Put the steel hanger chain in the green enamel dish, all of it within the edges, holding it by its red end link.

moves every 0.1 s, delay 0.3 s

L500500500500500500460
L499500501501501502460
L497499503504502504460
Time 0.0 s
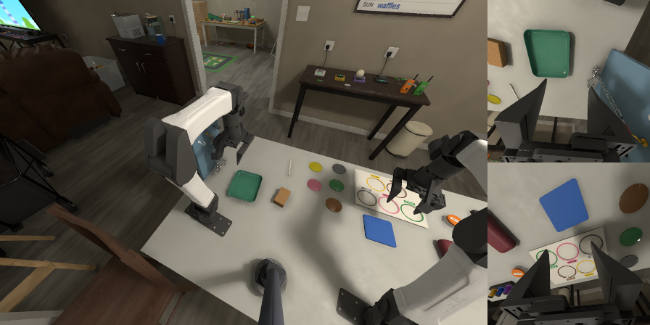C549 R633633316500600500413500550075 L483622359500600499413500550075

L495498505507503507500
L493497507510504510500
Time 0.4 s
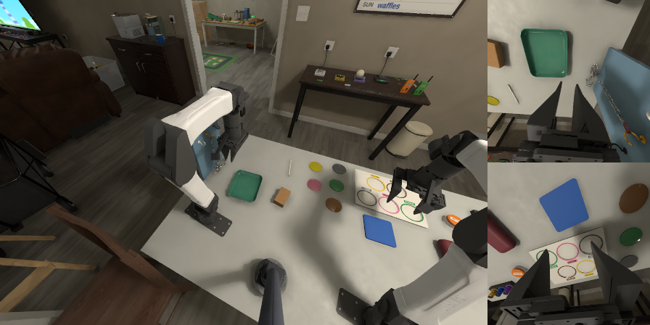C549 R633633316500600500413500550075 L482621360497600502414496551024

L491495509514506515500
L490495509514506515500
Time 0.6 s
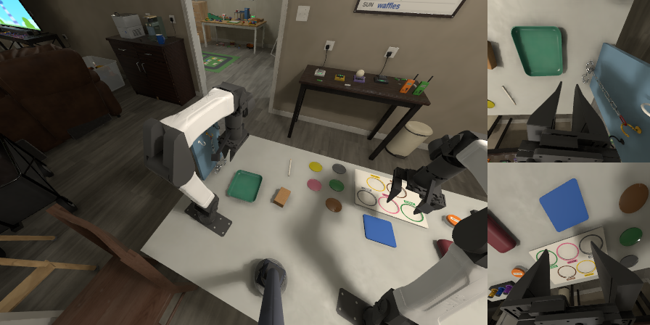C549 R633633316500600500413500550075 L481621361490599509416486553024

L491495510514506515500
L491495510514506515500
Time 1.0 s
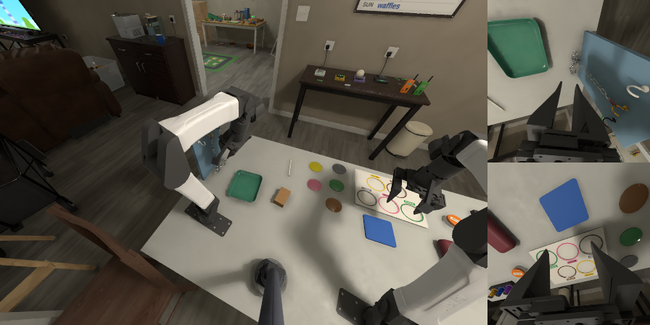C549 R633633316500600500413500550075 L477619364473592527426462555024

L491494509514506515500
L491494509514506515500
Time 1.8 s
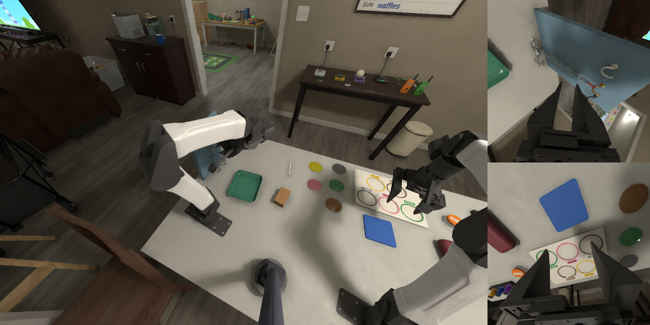C549 R633633316500600500413500550075 L470615372450560562458420543024

L495496504507503508500
L496497502505502506500
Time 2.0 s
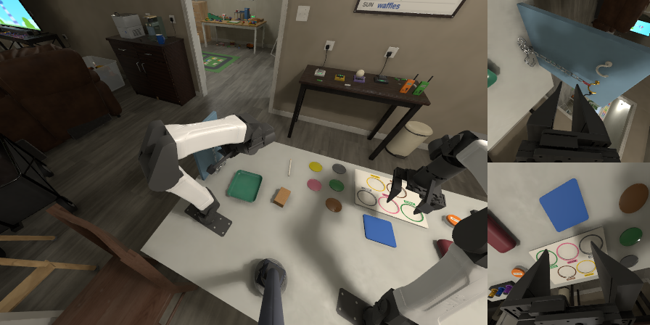C549 R633633316500600500413500550075 L469614374447550569467414538024

hold
L499499500502500502500
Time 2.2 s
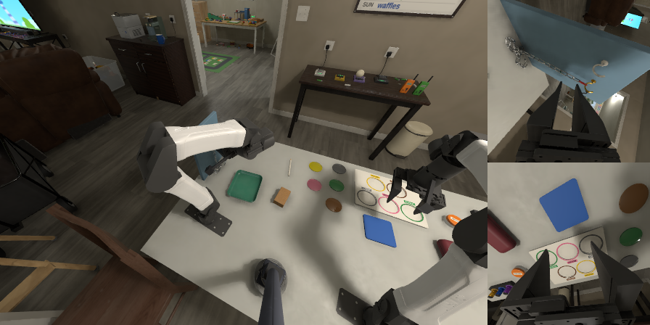C549 R633633316500600500413500550075 L468614375446542573474409533024

hold
hold
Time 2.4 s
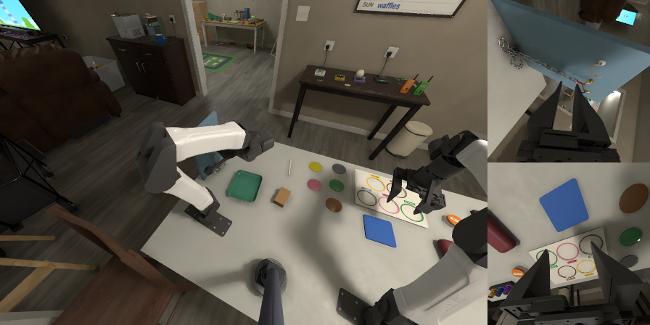C549 R633633316500600500413500550075 L467613375446539575477408531024

L500500503495495500500
L501499506491491500500
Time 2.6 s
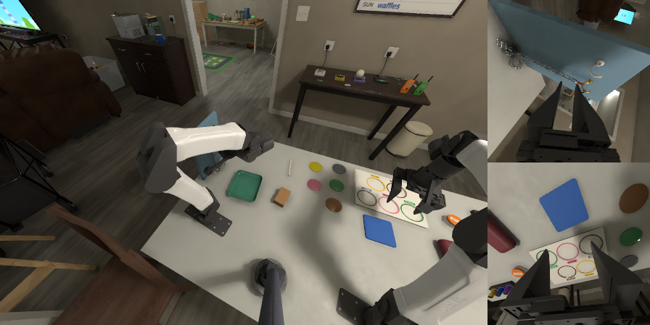C549 R633633316500600500413500550075 L467613375446538575478407530024

L502499507489489500500
L502499506490490500500
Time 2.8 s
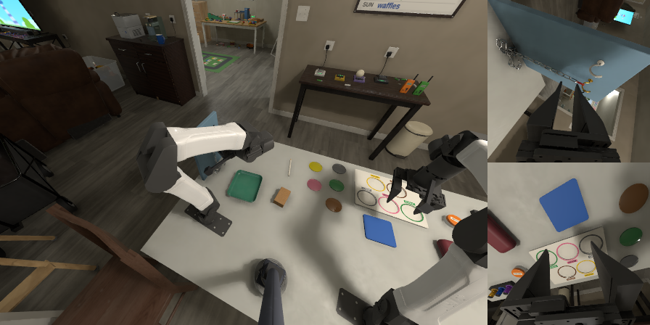C549 R633633316500600500413500550075 L467613375445538575478407531024

L501501504
L501501503
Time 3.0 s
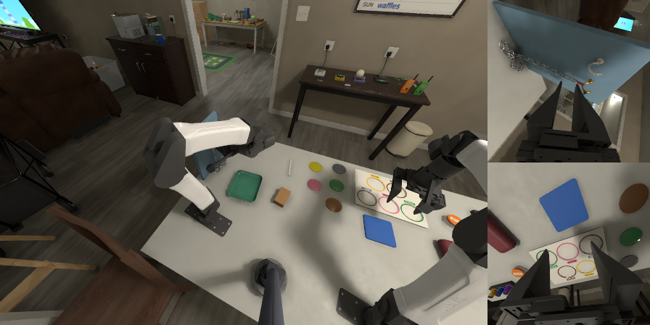C549 R633633316500600500413500550075 L467613376440542568476410535024

hold
L502501501500500499500
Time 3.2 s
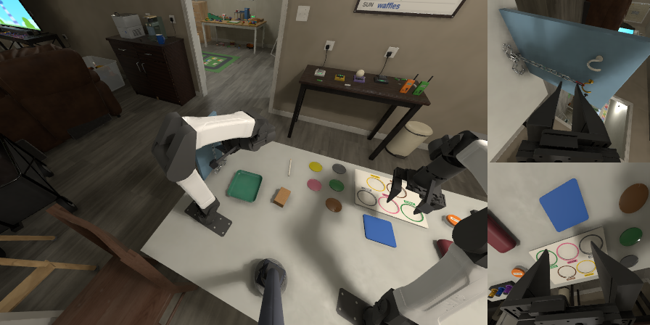C549 R633633316500600500413500550075 L468613377436546561474412539024

hold
hold
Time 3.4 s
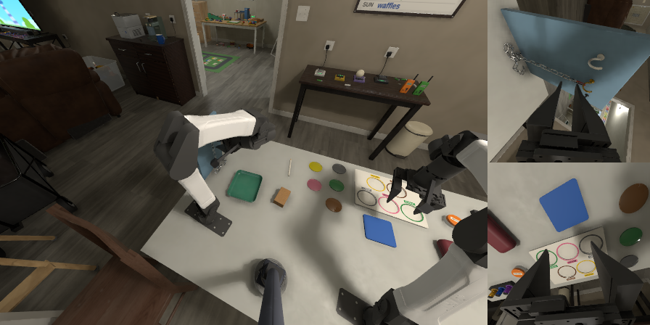C549 R633633316500600500413500550075 L468613378436547561473412539024

L497500504504500504500
L495500507509500509500
L492500509513500513500
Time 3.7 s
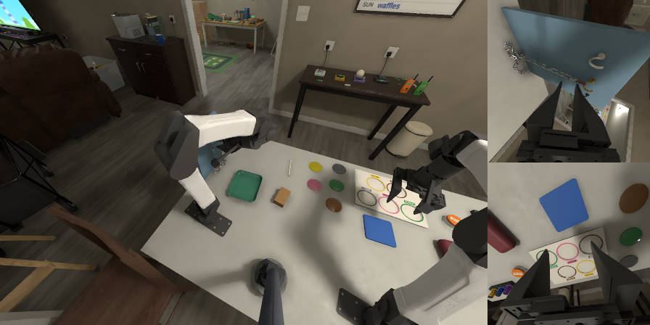C549 R633633316500600500413500550075 L468613378436547560473412540024

L491499508514500513500
L491499507510500510500
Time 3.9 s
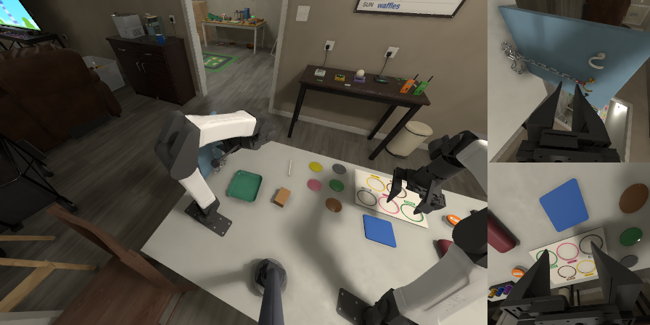C549 R633633316500600500413500550075 L467613379434543562476410537024

L492500506
L492500505
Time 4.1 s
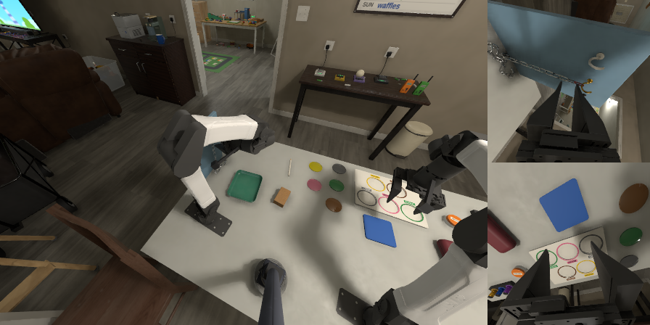C549 R633633316500600500413500550075 L466613380431532565484406529024

L493499505501500501500
hold
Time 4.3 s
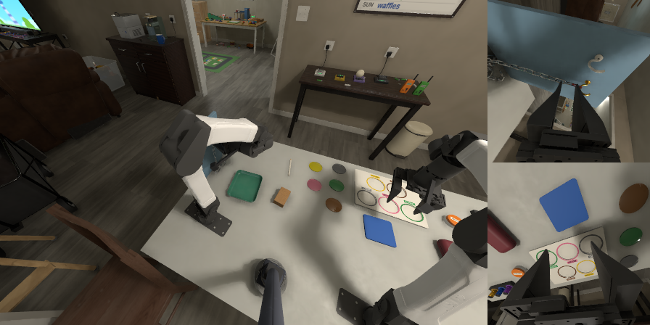C549 R633633316500600500413500550075 L464613382430524567490403524024

hold
L500498500499500500500
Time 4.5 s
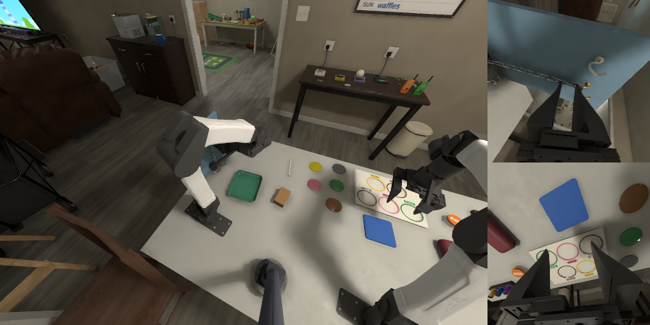C549 R633633316500600500413500550075 L463613382429523567490403523024

L501498498498500500500
L502498497497500498500
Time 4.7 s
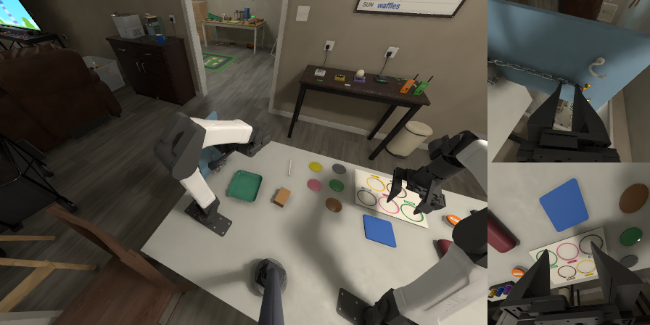C549 R633633316500600500413500550075 L462613383430523567489403523024

L503497496495499496500
L506498493493499493500
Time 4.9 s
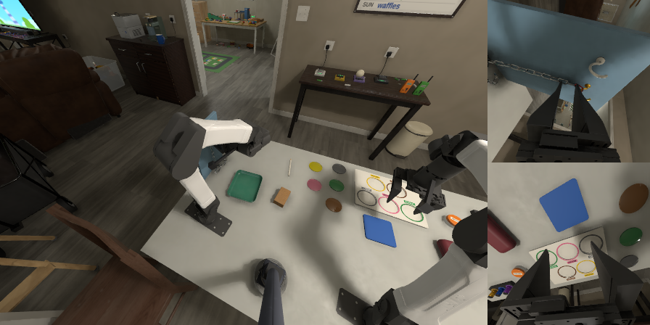C549 R633633316500600500413500550075 L463613383430525567489403524024

L508498491491499491500
L510499491489500490500
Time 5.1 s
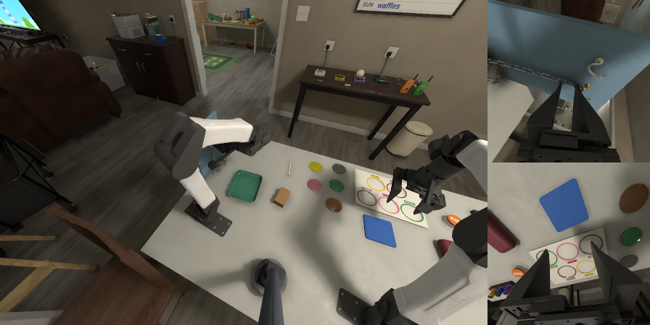C549 R633633316500600500413500550075 L463613382430527566487404526024

L510499491489500489500
L507499494493500492500
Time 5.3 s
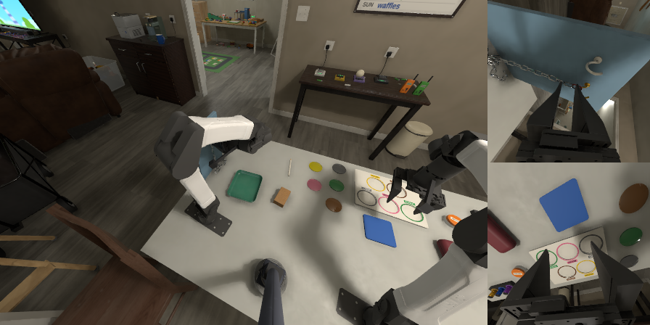C549 R633633316500600500413500550075 L464613381431534564482406530024

hold
hold
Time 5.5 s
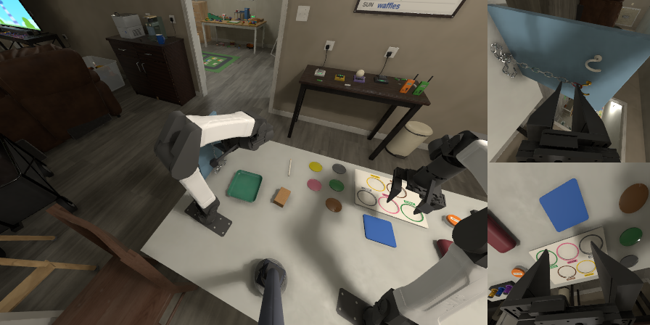C549 R633633316500600500413500550075 L466612379434545560474411538024

hold
hold
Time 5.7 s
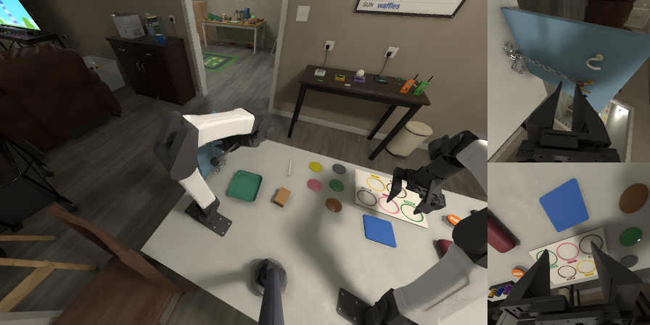C549 R633633316500600500413500550075 L467612378436549559471413540024

L500500500499500500500
hold
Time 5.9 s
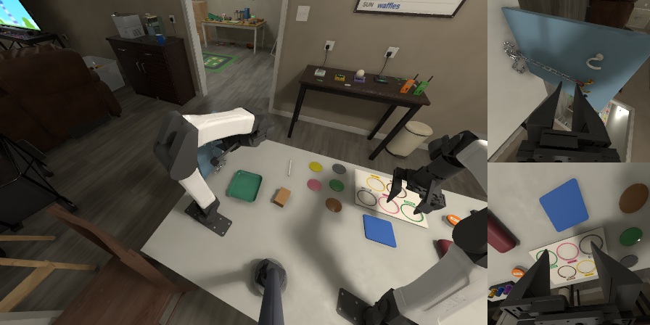C549 R633633316500600500413500550075 L467612378436549559471413540024

hold
hold
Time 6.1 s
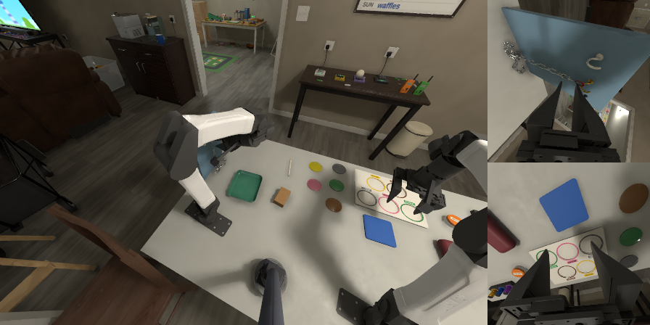C549 R633633316500600500413500550075 L467612378436549559471413540024

hold
hold
L500501500513490488500
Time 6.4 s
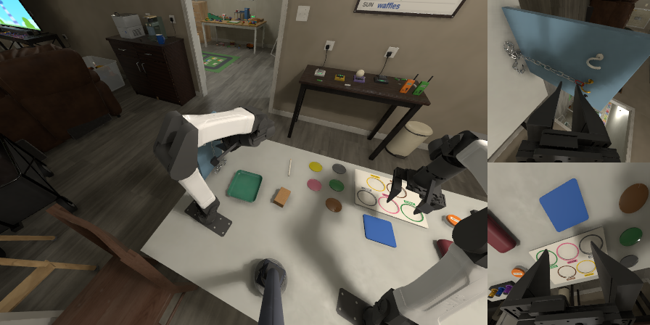C549 R633633316500600500413500550075 L467612378436549559470413540024

L500501500527479475500
L501501499536472466500
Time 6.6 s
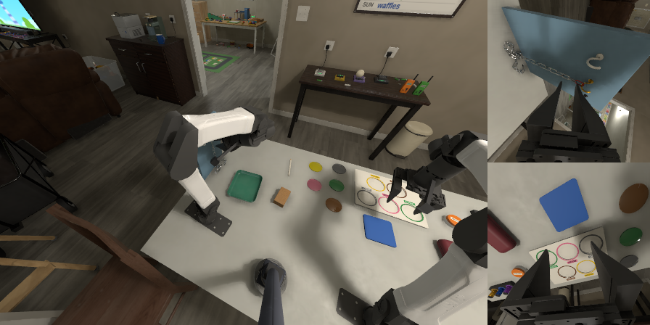C549 R633633316500600500413500550075 L467612378436549559470413540024

L501500500539471464500
L500500500539471464500
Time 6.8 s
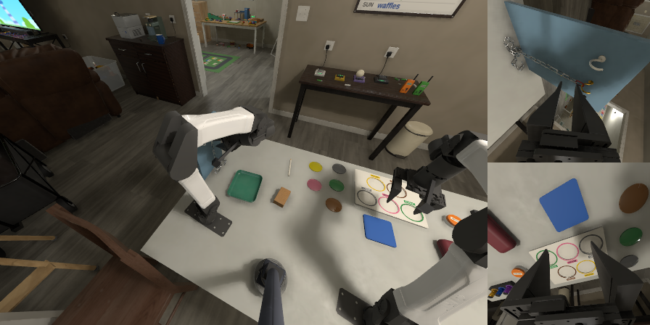C549 R633633316500600500413500550075 L467612378435549559460413529024

L500499500539470464500
L500499500538470465500
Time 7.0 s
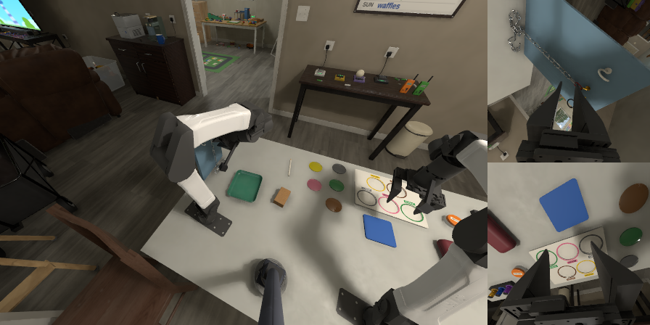C549 R633633316500600500413500550075 L467613378436549559439421499024

L499499501537471467500
L496498503528480480500
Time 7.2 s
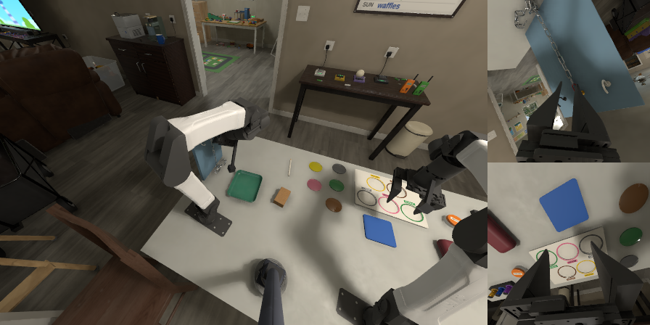C549 R633633316500600500413500550075 L467613378436549559426441468024

L494496506517488494500
L493497507508494503500
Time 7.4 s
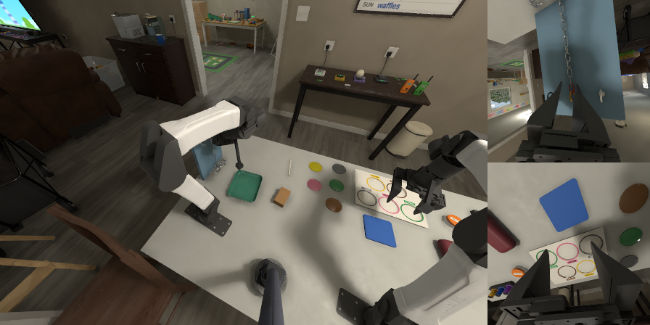C549 R633633316500600500413500550075 L468613378435549558426477437024

L493497507505495505500
L495498504503497504500
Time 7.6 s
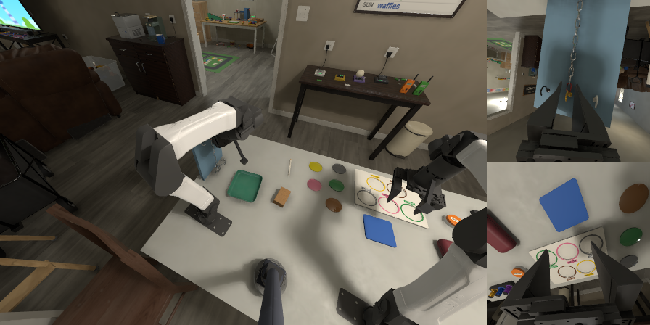C549 R633633316500600500413500550075 L467612379434546559430489429024

hold
hold
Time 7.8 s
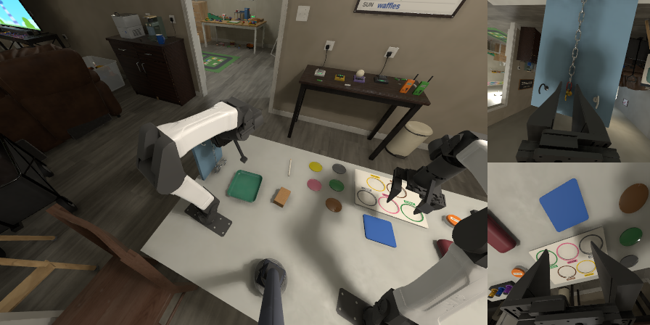C549 R633633316500600500413500550075 L466612380431542558433491427024

hold
L498499501505501505497
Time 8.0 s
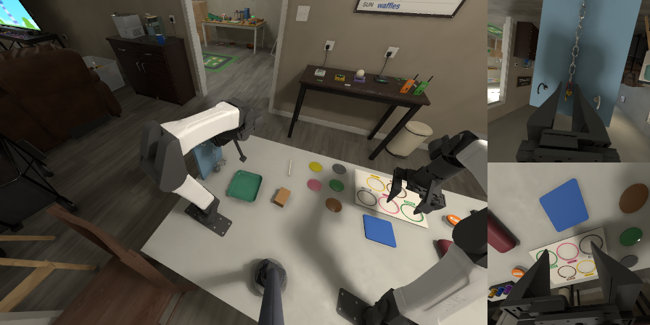C549 R633633316500600500413500550075 L465611381428539558434490425024

L496499501509501510500
L495499502511502513500
L495498504511502512500
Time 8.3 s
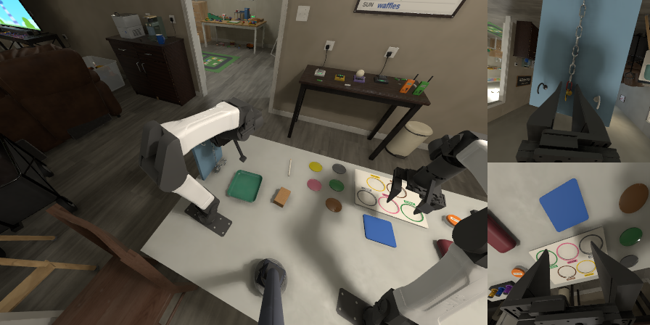C549 R633633316500600500413500550075 L465611381428539558434490425024

L495498504508502509500
L494499503505501507500
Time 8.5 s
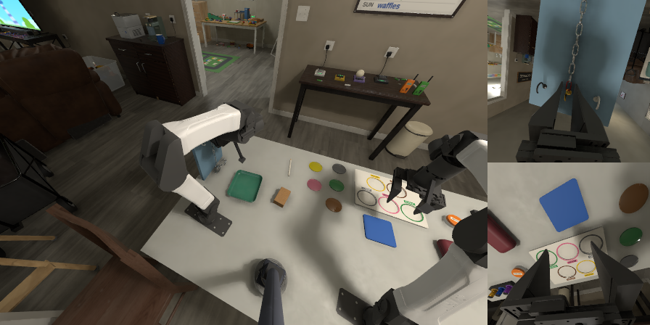C549 R633633316500600500413500550075 L464611381427532560434490425021

L494500503
L495501504
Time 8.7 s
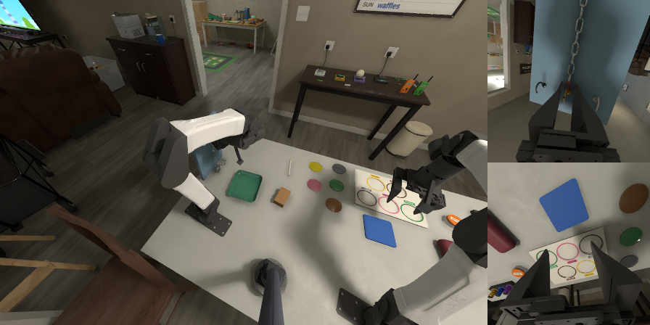C549 R633633316500600500413500550075 L463611382426522563434490426021

L496500503502500500500
L498499502
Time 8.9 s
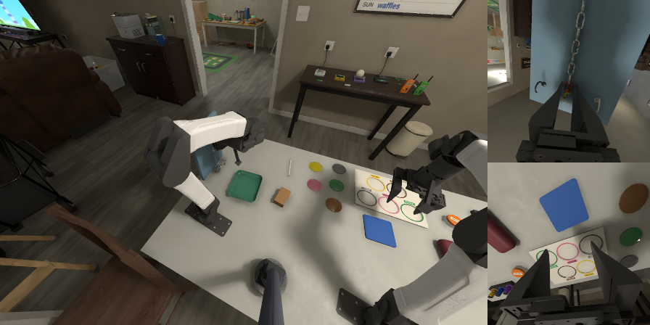C549 R633633316500600500413500550075 L462611382425516565434490426021

hold
hold
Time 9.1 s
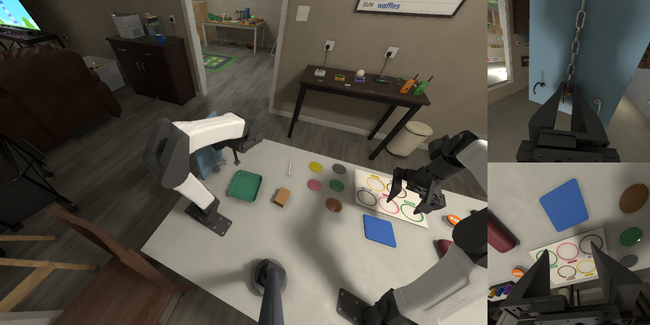C549 R633633316500600500413500550075 L462611383425515565434489426021

L500499500500500500489
hold
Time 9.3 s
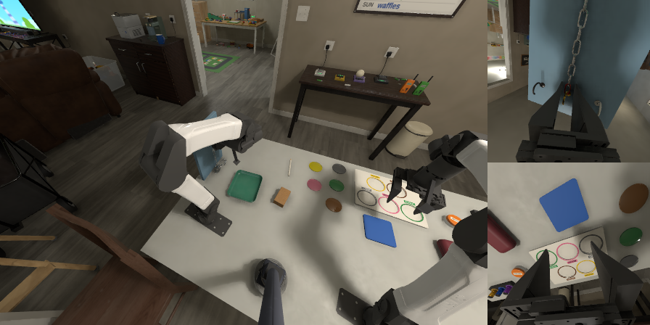C549 R633633316500600500413500550075 L461611383425515565434490426021

hold
hold
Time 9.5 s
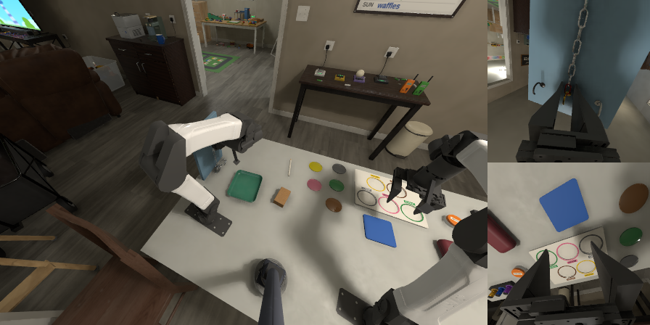C549 R633633316500600500413500550075 L461611383425515565434490426021

hold
hold
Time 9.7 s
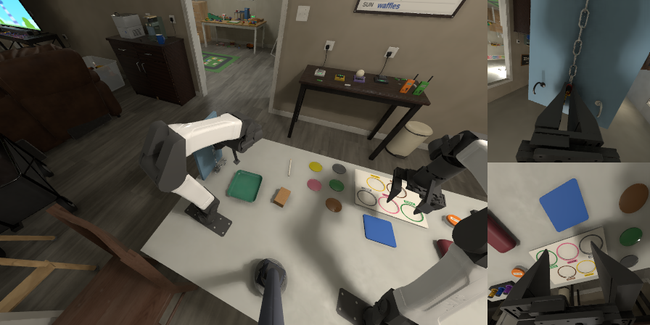C549 R633633316500600500413500550075 L461611384425515565434491426011

hold
L499499499500500501490
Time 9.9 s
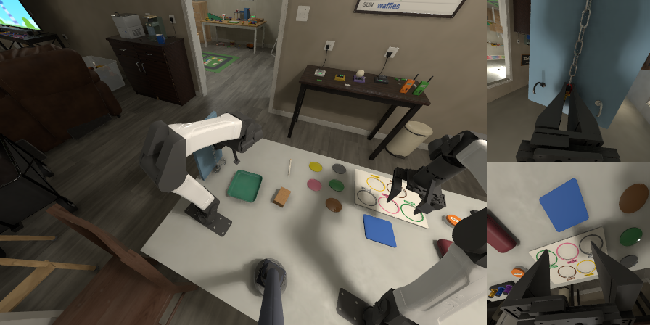C549 R633633316500600500413500550075 L461611384425515565434491426011

hold
hold
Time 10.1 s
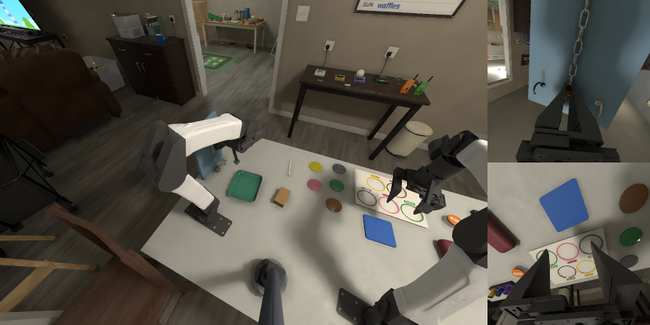C549 R633633316500600500413500550075 L461611384425515565434491426011

hold
hold
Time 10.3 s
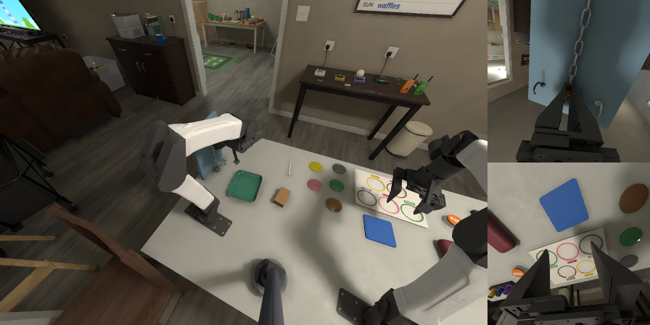C549 R633633316500600500413500550075 L461611384425514565434491426010

hold
hold
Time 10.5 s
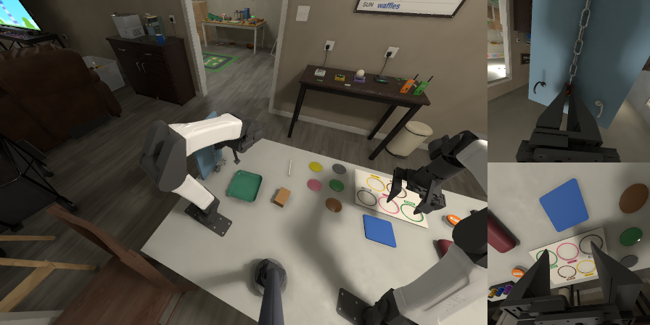C549 R633633316500600500413500550075 L461611384425514565434492426009

hold
hold
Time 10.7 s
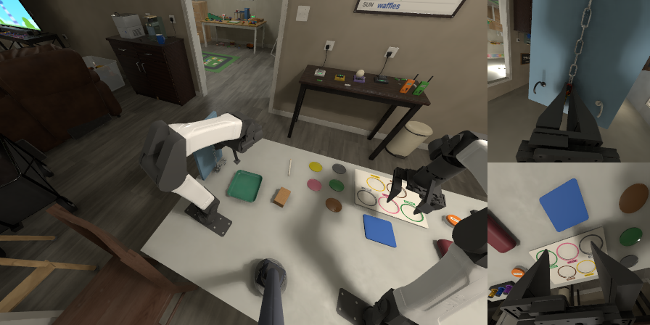C549 R633633316500600500413500550075 L461611384425514565434492426009

hold
hold
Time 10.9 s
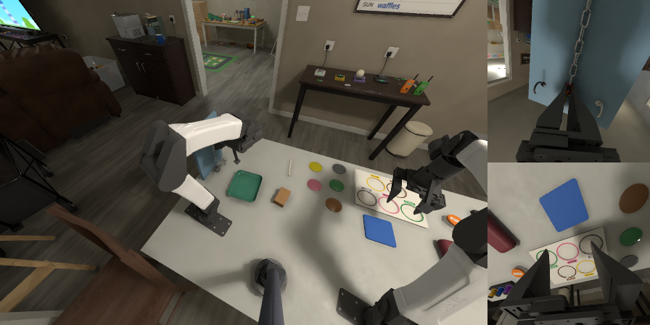C549 R633633316500600500413500550075 L461611384425514565434492426009

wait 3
L499499498496498495500
L500498498494497489500
L500498498492496485500
L500498498491496485500
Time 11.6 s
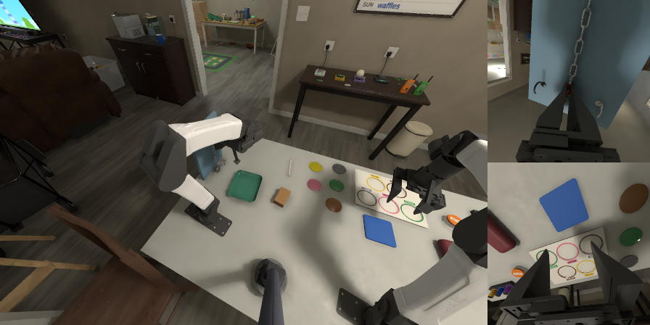C549 R633633316500600500413500550075 L461611384425515565434492425009

L500498497490496485500
L500499497490497485500
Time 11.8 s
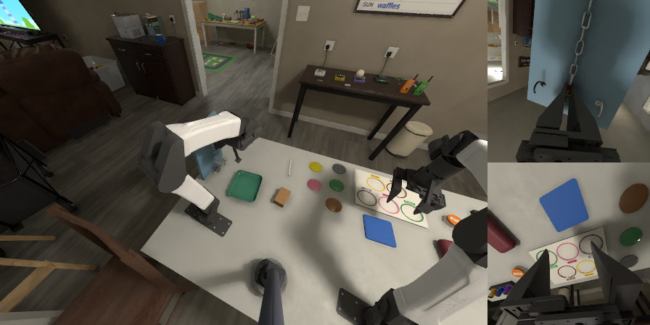C549 R633633316500600500413500550075 L462611384425522563435495424009

L501499498490497485500
L501500498490497485500
